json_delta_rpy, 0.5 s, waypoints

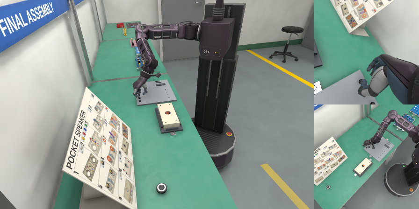R 513 -290 43, 0 0 -100, 91 -41 0, 15, tips 14 19 90, 14 58 91, 5 37 62, -8 34 56, -18 32 50. Base. Camera 1288 281 624, -71 -42 -56, -48 87 -5

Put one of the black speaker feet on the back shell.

{"arm": {"position": {"x": -3.7, "y": -12.7, "z": -17.2}, "rotation": {"roll": -0.5, "pitch": 0.2, "yaw": 2.7}, "grip": 0.17, "thumb": {"thumb_x": 0.0, "thumb_y": 2.0, "thumb_z": -1.0}, "index": {"index_x": 0.3, "index_y": 0.2, "index_z": -0.2}, "ring": {"ring_x": 0.0, "ring_y": 0.0, "ring_z": 0.6}, "little": {"little_x": -0.6, "little_y": 0.0, "little_z": 0.1}}, "base": {"forward": 0.0, "left": -0.1, "turn_left": 0.0}}
